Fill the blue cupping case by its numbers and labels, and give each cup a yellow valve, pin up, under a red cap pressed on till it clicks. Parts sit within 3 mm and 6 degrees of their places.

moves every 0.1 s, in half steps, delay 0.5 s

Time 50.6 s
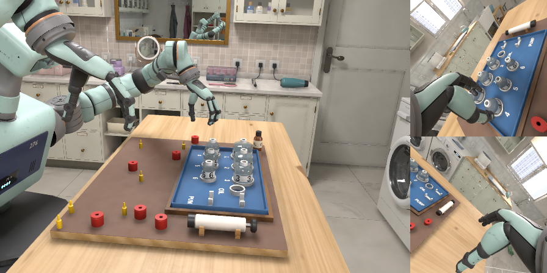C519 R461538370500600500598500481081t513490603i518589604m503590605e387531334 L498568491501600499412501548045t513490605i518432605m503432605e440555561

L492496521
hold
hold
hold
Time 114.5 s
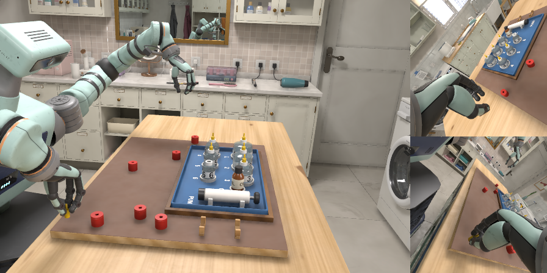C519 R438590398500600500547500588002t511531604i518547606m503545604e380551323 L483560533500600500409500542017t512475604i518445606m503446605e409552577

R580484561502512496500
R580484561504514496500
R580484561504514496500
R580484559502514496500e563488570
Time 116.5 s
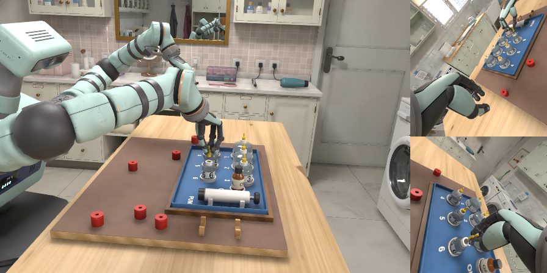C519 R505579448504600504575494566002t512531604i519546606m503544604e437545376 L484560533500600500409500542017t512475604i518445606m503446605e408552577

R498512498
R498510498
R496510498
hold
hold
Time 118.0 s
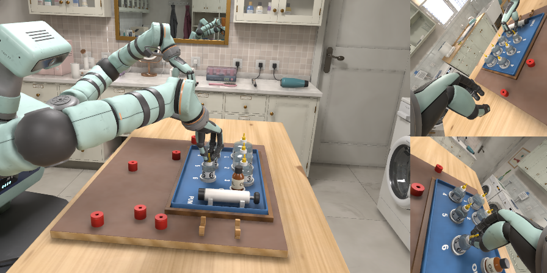C519 R505584449504600504575494566003t512530604i518547606m503544604e438547375 L484562532500600500409500541026t512480604i518442605m503441605e409552577

R493466495500502500500t500498500 L519572472500484500500
R483458473500506500500i499501499e487474489 L510552483500488498500
R473454446500512500500i499500500 L503532492500492498500
R461456423500516500500m500501500 L497514494
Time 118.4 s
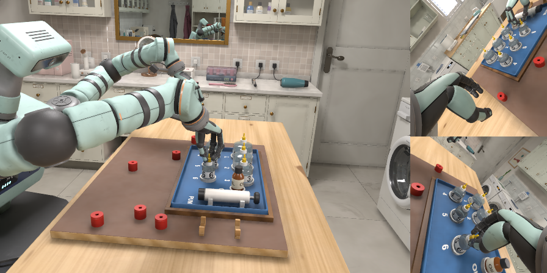C519 R505584448504600504575494566008t512528604i519549606m503547604e438547376 L491576525500600500404500529034t512484604i518437606m503437605e413553576

R455466408498518502500
R452476400498518504500
R452478400498518504500 L498496500
R452480400498518502500e441490433
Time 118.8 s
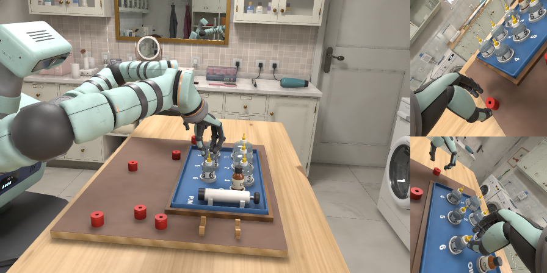C519 R504577445504600504577494563017t512525604i518554605m503553605e434541371 L495591520500600500402500519035t512484604i518437606m503437605e417555575

R453480402498518502500e438492438
R452480400498518504500e436498442
R452482400498518504500
R452482400498520502500
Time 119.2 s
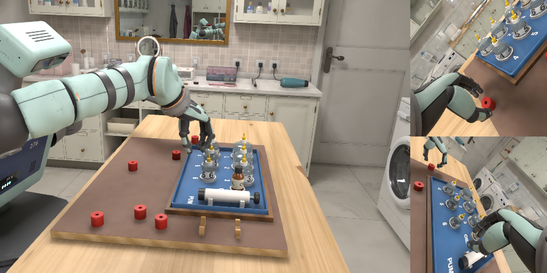C519 R494570425504600503585495552017t512525604i518554605m503554605e422537354 L495592520500600500402500518035t512484604i518437606m503437605e417555575

R452480400498520502500
R452480400498518504500
R452480400498518504500
R452482400498518502500
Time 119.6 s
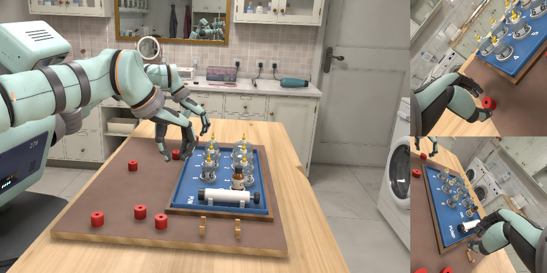C519 R484566403503600502592496540017t512525604i518554605m503554605e407536340 L495592520500600500402500518035t512484604i518437606m503437605e417555575

R452482400498518502500
R455484402498518502500
R457486408498518502500
R465492431498514502500
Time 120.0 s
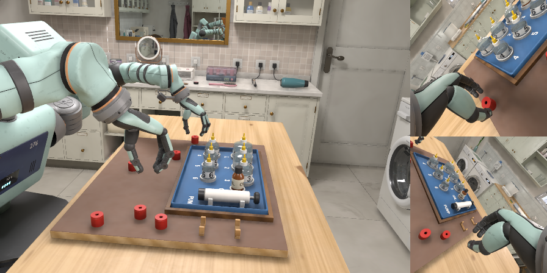C519 R474563381502600501596498526017t512525604i518554605m503554605e392540331 L495592520500600500402500518035t512484604i518437606m503437605e417555575

R478500456498510502500
R488500477
hold
hold
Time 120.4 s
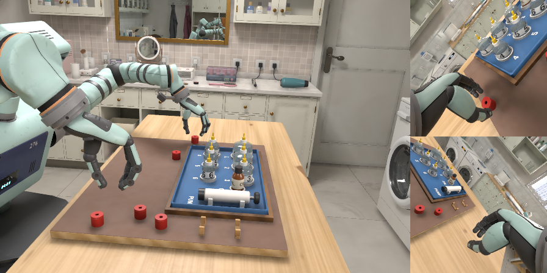C519 R464560360501600501599499513017t512525604i518554605m503554605e378545325 L495592520500600500402500518035t512484604i518437606m503437605e417555575

hold
L498512502t500495500i500506500m500505500
L500526502
L500522502t500495500i500506500m500505500
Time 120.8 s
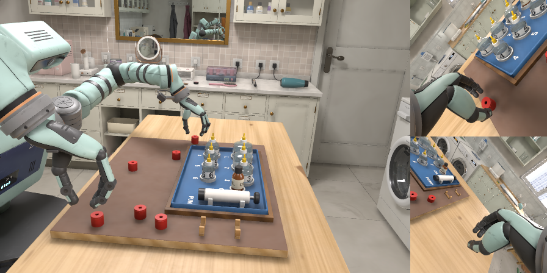C519 R460560351500600500600500507017t512525604i518554605m503554605e375547324 L495592520500600500402500518035t512484604i518437606m503437605e418555575

L498512500t500496500i500506500m500505500
Lt500497500i500506500m500505500
L498498500t500497500i500504500m500505500
Lt500502500i500500499m500505500
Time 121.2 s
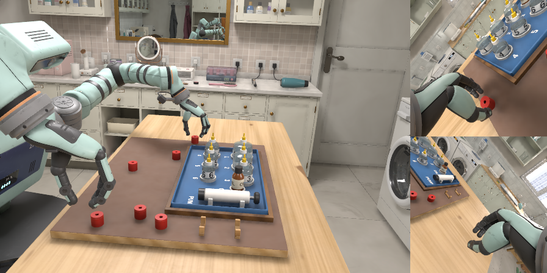C519 R460560351500600500600500507017t512525604i518554605m503554605e375547324 L495595520500600500402500518028t512481604i518441606m503440605e417555575

L498496500m500505500
L500484498t501496499i499505499m500501499
L505468493t501489498i499508499
L522452478t501488498m500500499
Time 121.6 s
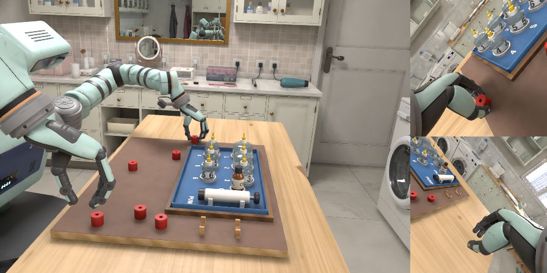C519 R460560351500600500600500507017t512525604i518554605m503554605e375547324 L495597520500600500402500518021t512479604i518446606m503446605e417555576

R498498500 L540444460i500507498m500502499
L553444445t501491498e582504456
L558448438t501491498i500508497e587500444
L560450436t501489497i499509497m501503499
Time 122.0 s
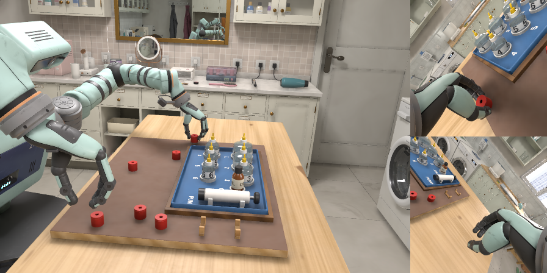C519 R460560351500600500600500507017t512525604i518554605m503554605e375547324 L496594519500600500402500518020t513479604i518447606m503447605e419555575

L562454436t501488497
L562458436t501487497i499509497m501504499
L562462436
L562470438
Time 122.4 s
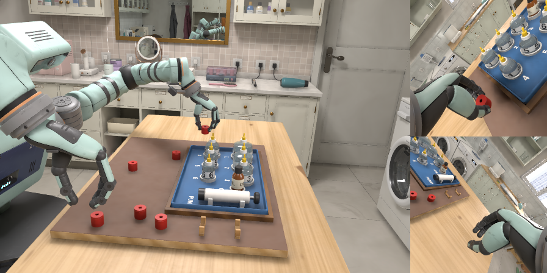C519 R461560351500600500600500507017t512525604i518554605m503554605e375547324 L507582509499600500402499518019t512478604i518447606m503447605e435556566

L557480442
L538496460
L520510480
L508510495
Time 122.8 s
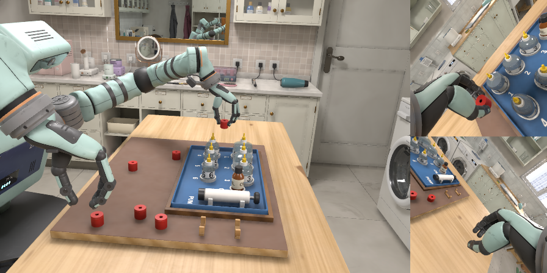C519 R460560351500600500600500507017t512525604i518554605m503554605e375547324 L521573494499600500402499518018t512478604i518448605m504447605e451555550

hold
hold
hold
L498498502494500499500
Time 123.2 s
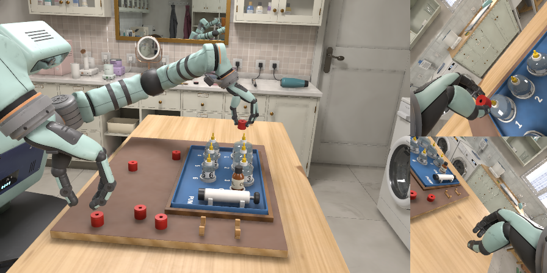C519 R460560351500600500600500507017t512525604i518554605m503554605e375547324 L531573485499600500402499518018t512478604i518448605m504447605e458555538

L500500502488500499500
L500500504486500499500
L498502504486500499500t503488497i499510497
L498510502
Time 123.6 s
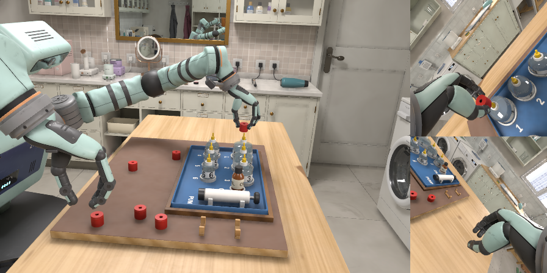C519 R460560351500600500600500507017t512525604i518554605m503554605e375547324 L531573485500600500402500518018t512478604i518448605m504447605e458555538

L498518500
L498518500
L496518502
L496516502
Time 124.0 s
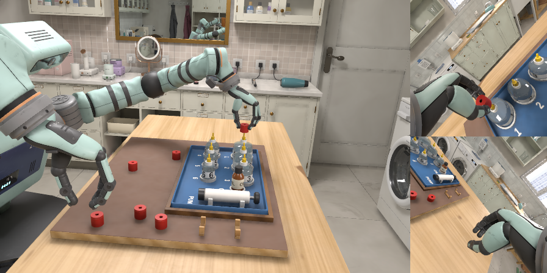C519 R460560351500600500600500507017t512525604i518554605m503554605e375547324 L532574485500600490402502518018t512478604i518448605m504447605e457557541

L498512500
L498510500
L498506502
L498502502
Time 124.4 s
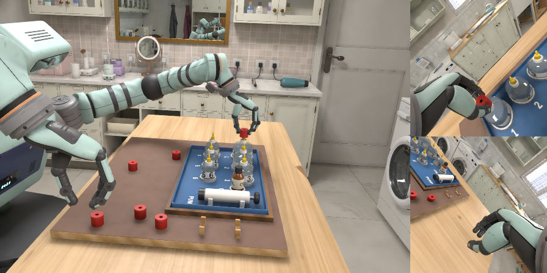C519 R460560351500600500600500507017t512525604i518554605m503554605e375547324 L532579485500599490402502518018t513478604i518448606m504447605e457560542

Lt500487497m500502499
hold
hold
Lt501494499i500505499m500502500
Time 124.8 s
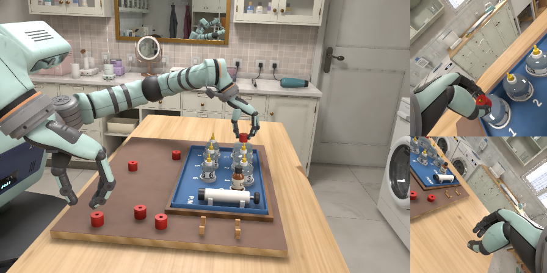C519 R460560351500600500600500507017t512525604i518554605m503554605e375547324 L532581485500599490402502518018t513478604i518448606m504447605e457561543

L498498500t501500500i500499500m500501500
Lt501501500m500499500
Lt501501500i500498500m500498500
L498496502t501502500i500498500m500497500
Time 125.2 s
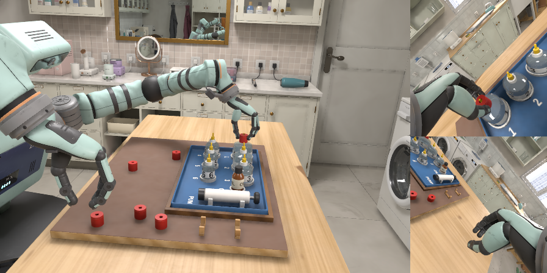C519 R460560351500600500600500507017t512525604i518554605m503554605e375547324 L532582485500599490402502518018t512478604i518448606m504447605e457561543

L498490502t500503500i500497500m500497500
L496476500t500505500i500493500m500494500
L494466501t500503500
L482476506t500500499
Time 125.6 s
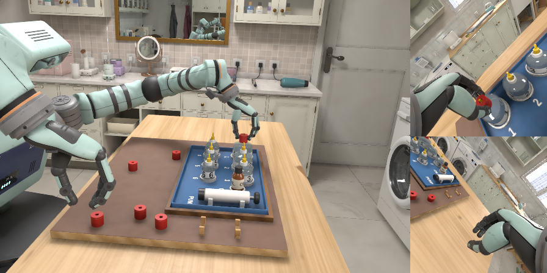C519 R460560351500600500600500507017t512525604i518554605m503554605e375547324 L532582485500599490402502518021t513480605i518446606m504446606e457561543

L471490509t500499500
L476502506t500499500
L488510505i500500499
L496520502
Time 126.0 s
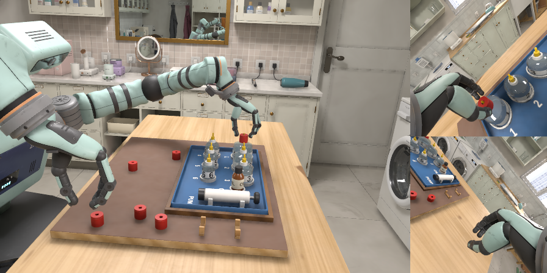C519 R460560351500600500600500507017t512525604i518554605m503554605e375547324 L531578485500599490402502518031t513484605i518440606m504440606e457559542

L498528500
L498526500
Li500500501
hold
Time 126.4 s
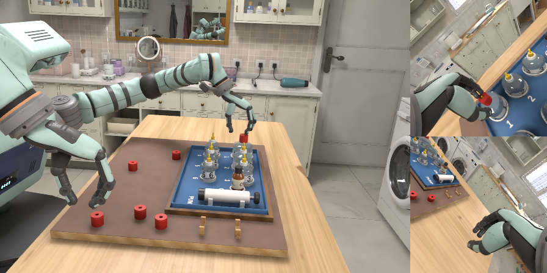C519 R460560351500600500600500507017t512525604i518554605m503554605e375547324 L527578486501599490402503518032t513483604i518439606m504439605e455559546

Li500501501
L500522502t500501500i500498501m500497503
L500508502m499496503
L500490500i500497500
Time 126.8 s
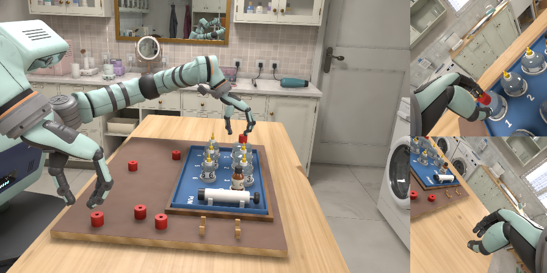C519 R460560351500600500600500507017t512525604i518554605m503554605e375547324 L527579486503599490402505518032t513483605i518438605m504439603e455560546

L493474489t500501500m499495503
L481462470500504502500i500499500
L462468439502508500500m501500499e511478469
Re502494502 L450486416502508500500i500501500e515480462
L449502406502508500500m501502499
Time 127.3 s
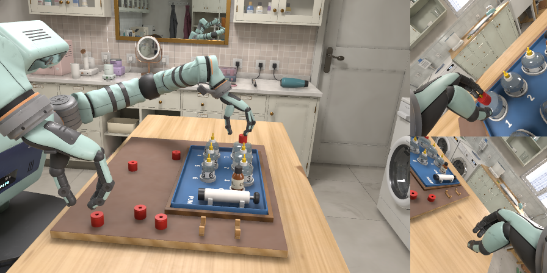C519 R460560351500600500600500507017t512525604i518554605m503554605e375547324 L527579486502599490402504518032t513483604i518439606m504439604e455560546

L451508406504508500500
L449516408504508502500
L449514406502510500500
L449512406502510500500
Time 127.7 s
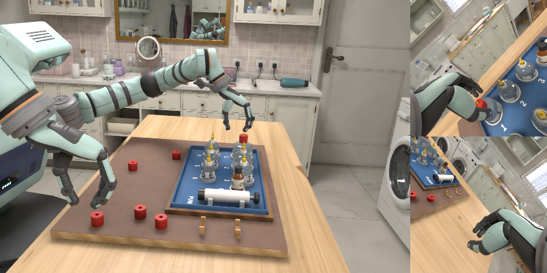C519 R460560351500600500600500507017t512525604i518554605m503554605e375547324 L522573476501600491402502521036t513484604i518436606m503435606e457555540

L449512406502510500500
L447514407502510500500
L447514407502508500500
L449514408502508500500
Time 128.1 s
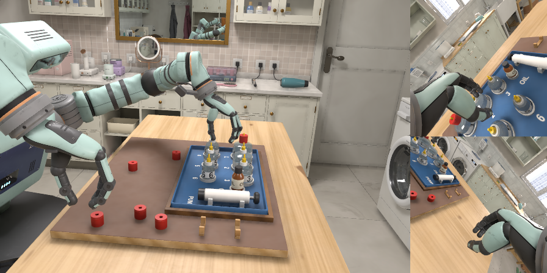C519 R460560351500600500600500507017t512525604i518554605m503554605e374546324 L513575457500600494404502527035t513484604i518437606m504437606e459553532

L449512408502510500500
L449516408502510500500
L449518410502508500500
L452524414500508500500
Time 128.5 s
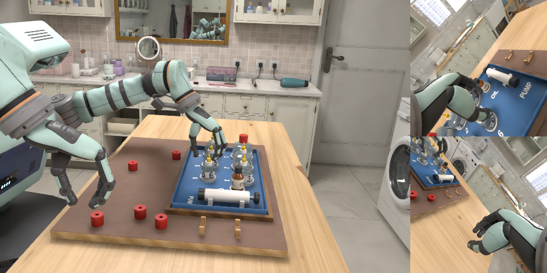C519 R460560351500600500600500507017t512525604i518554605m503554605e374546324 L500579433500600496406501535035t513484604i518437606m504437606e463551513

L456530422500508500500
L469532447500506498500
L481528474500506498500
L491516491
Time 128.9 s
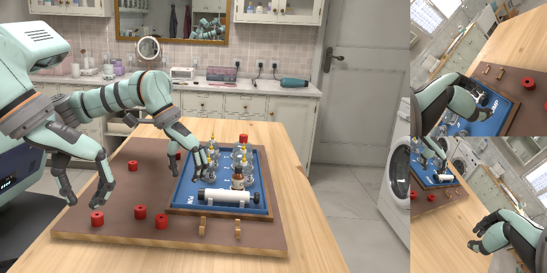C519 R460560351500600500600500507017t512525604i518554605m503554605e375546324 L489583412500600499409500541035t513484604i518437606m504437606e462551495

L498502500
hold
hold
hold
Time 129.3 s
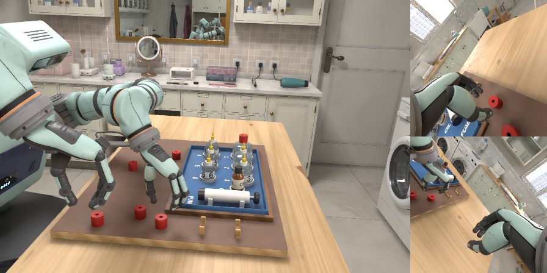C519 R460560351500600500600500507017t512525604i518554605m503554605e375546324 L481590397500600500411500545035t513484604i518437606m504437606e460554483

hold
L499496506
hold
hold
L498498504
